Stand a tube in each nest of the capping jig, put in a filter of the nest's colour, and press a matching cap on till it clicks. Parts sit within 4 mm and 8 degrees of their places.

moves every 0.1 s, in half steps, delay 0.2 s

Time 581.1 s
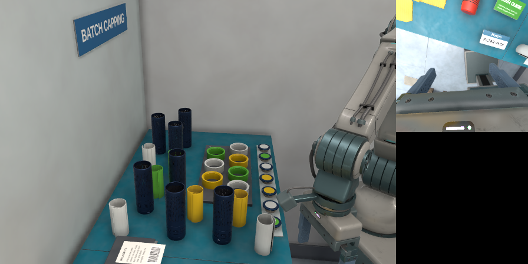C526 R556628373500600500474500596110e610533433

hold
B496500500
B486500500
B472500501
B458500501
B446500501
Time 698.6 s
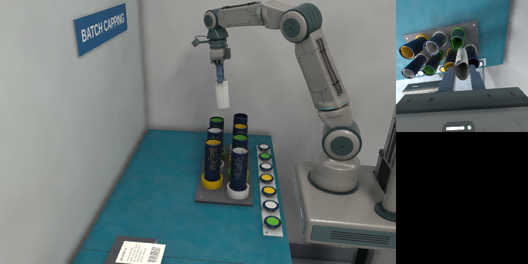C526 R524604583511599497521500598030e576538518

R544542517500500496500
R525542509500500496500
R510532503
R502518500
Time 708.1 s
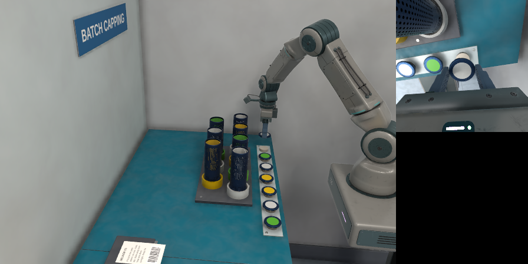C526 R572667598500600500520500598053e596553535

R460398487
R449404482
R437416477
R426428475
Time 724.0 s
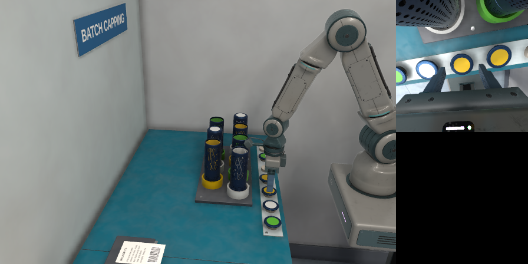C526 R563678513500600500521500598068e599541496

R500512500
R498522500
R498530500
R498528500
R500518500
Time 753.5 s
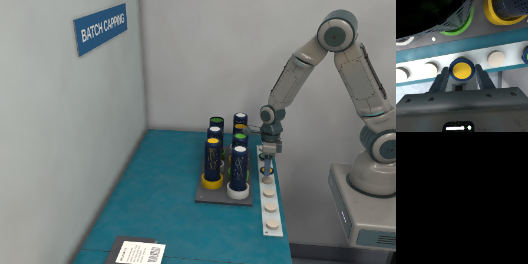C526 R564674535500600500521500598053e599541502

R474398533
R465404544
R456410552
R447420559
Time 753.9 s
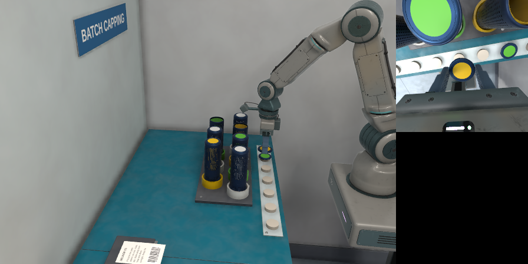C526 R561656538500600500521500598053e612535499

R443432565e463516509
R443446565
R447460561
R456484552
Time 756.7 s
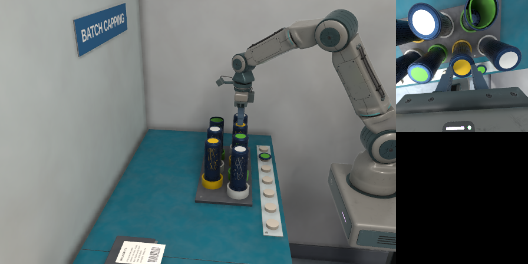C526 R541639563500600500521500598026e597542506

R500508500
R500518500
R500524500
R500522500
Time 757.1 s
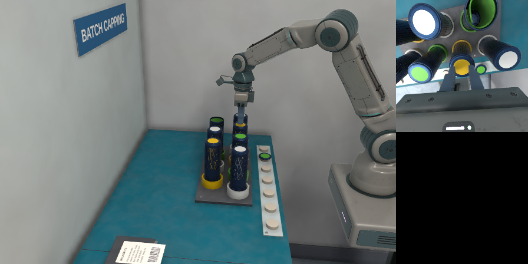C526 R541639563500600500521500598026e597543506

R500518500
R500520500
hold
hold
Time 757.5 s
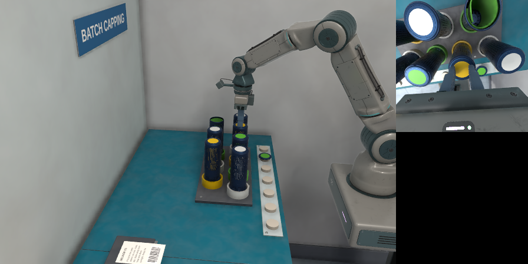C526 R541642563500600500521500598026e596543507

R500508500
R500492502
R508472503
R519454508500500500540
R538460516500500500540
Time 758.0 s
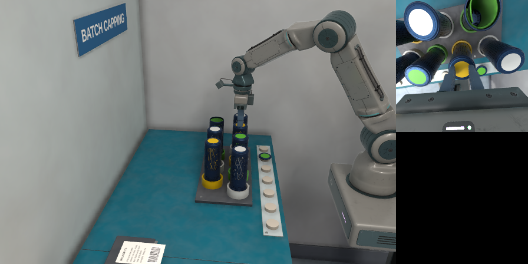C526 R541641563501600500521500598026e596543507

R556482528500500500527
R575510535
R587530540
R583554536e510498517
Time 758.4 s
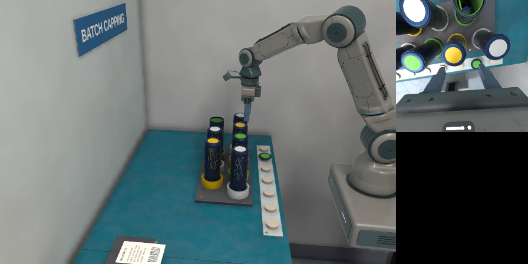C526 R549635567500600500521500598068e602540507

R572572532e493506523
R555590526500500500500e475516529
R543600519e466524536
R530608515e457534541
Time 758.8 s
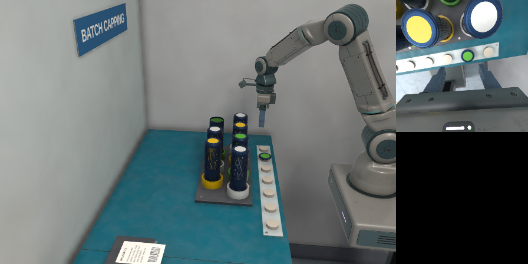C526 R563644573500600500521500598068e605539511

R519608508e455538544
R511596505e457538543
R504580503e464534537
R500556502e475526527
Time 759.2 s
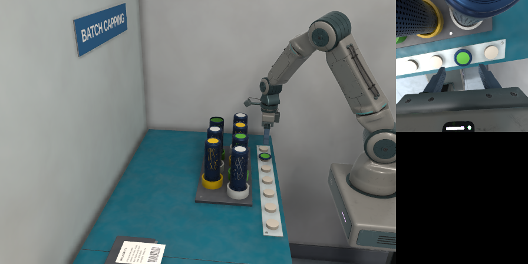C526 R570665576500600500521500598068e597545519

R500536500e486518518
R502516500e495508509
Re498502502
hold
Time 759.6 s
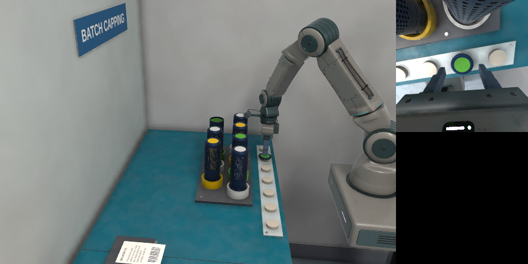C526 R571678577500600500521500598068e591551525

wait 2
R498510500
R498522500
R500530502
R500530502
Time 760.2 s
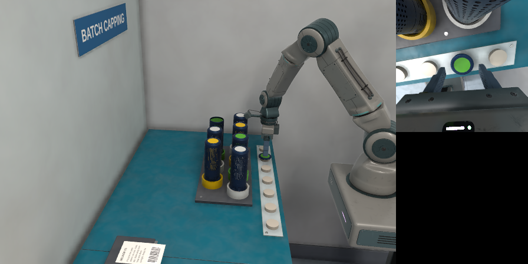C526 R571679577500600500521500598068e591551525

R500520500
hold
hold
R502500500500500502481
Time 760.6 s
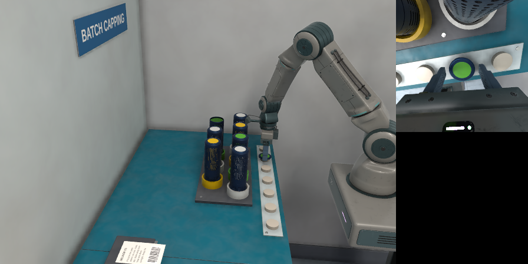C526 R571685577500600500521500598068e589554528

hold
hold
R500500500
R500500500500500498494
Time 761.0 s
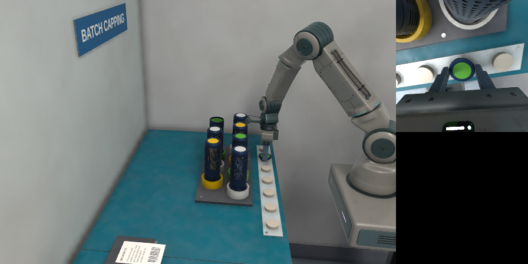C526 R571685577499600500521500598053e589554529

hold
hold
R500486500
R500468500
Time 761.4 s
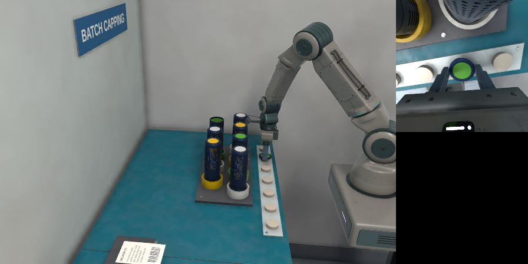C526 R571685577500600500521500598053e589554528

R500436500
R498412500
R496392500
R494386501
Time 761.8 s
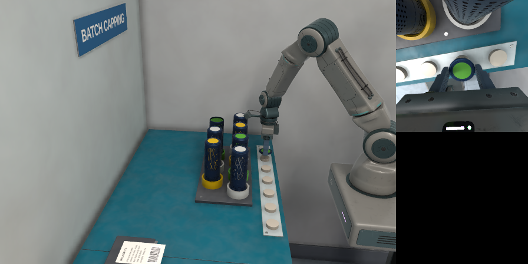C526 R571679577500600500521500598053e591551525

R486386500e543464455
R476388501
R458394501
R444402503
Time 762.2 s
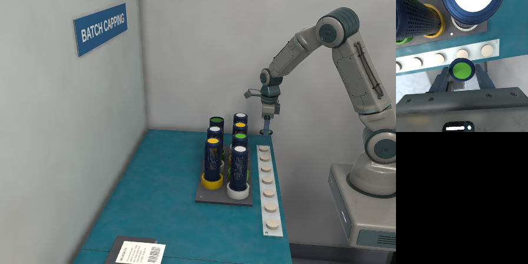C526 R569654577500600500521500598053e601542516

R426420503
R410438503
R396462503
R387480501
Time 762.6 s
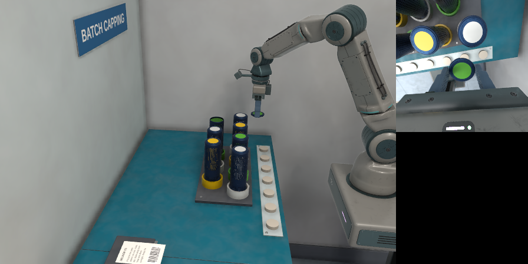C526 R557635577500600500521500598053e604540511

R384494504
R386500504
R398508504e433556516
R418516502e443550513
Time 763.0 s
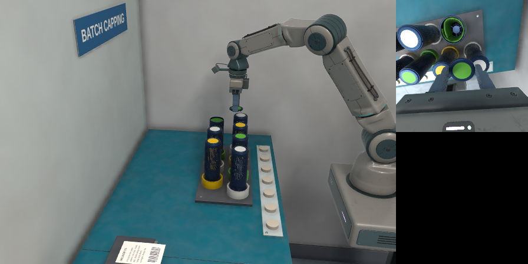C526 R534631578501600500521500598053e592547514

R446520501
R470518502
R490512501
hold
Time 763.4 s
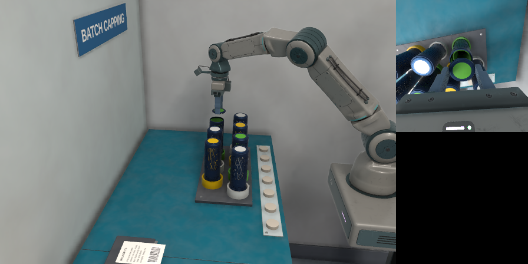C526 R520634578501600500521500598053e581557517

hold
R500498500
hold
R498506500
R498518498
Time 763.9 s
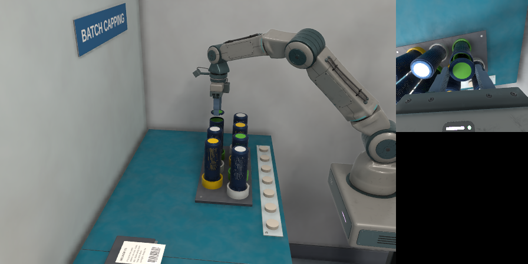C526 R519635578500600500521500598053e580558517

R496530498
R498534498
R500528500
hold
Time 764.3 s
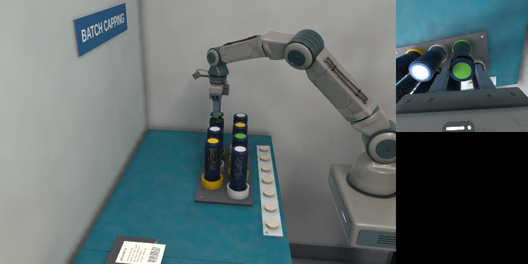C526 R518638578500600500521500598053e579559517

R500504500500500500513
hold
hold
hold
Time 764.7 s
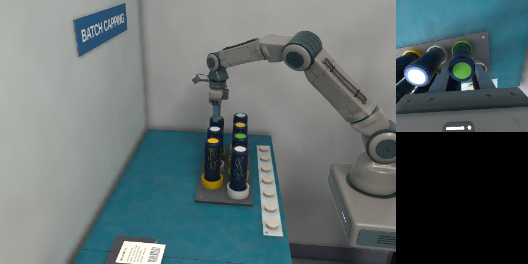C526 R518642578500600500521500598066e578560518

hold
hold
R500488500
R502478500500500500460
R502478500
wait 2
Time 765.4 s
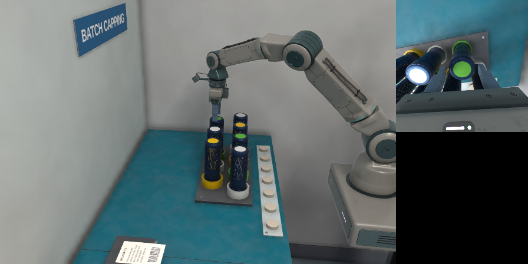C526 R518641578500600500521500598065e579559517

R500502500
R500510500
R500520500
R500524500
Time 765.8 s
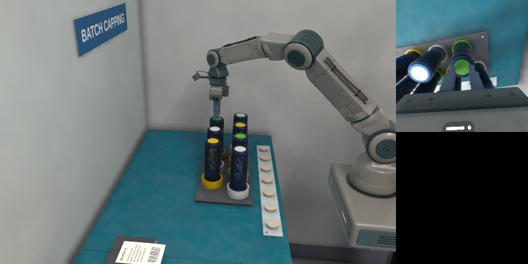C526 R518639578500600500521500598026e579559517

R500522500
R500520500
R500522500
R500522500
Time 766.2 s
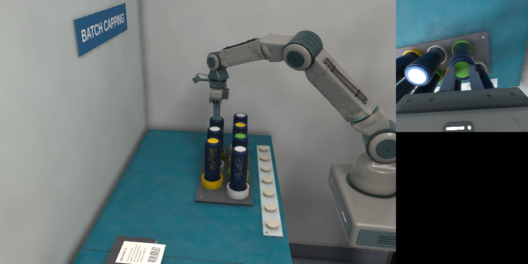C526 R518642578500600500521500598026e578559518

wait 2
R500510500
R500494500
R500462500
R500428500500500500540
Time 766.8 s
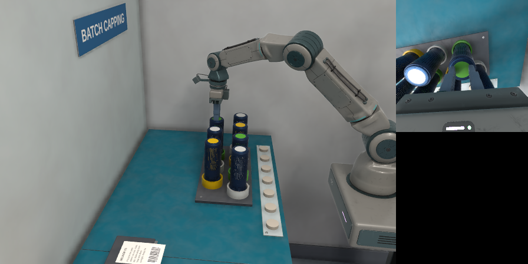C526 R518642578500600500521500598026e578559518

R500414500500500500540
R500426500500500500540
R500448502
R502466500
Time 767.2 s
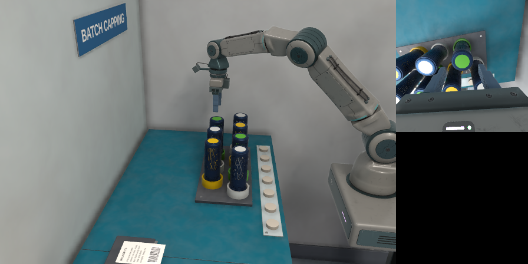C526 R518631578500600500521500598066e581557518

R500484500
hold
hold
hold
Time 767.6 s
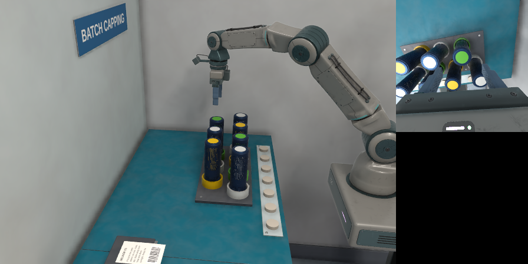C526 R518623578500600500521500598081e582556518

hold
hold
hold
hold
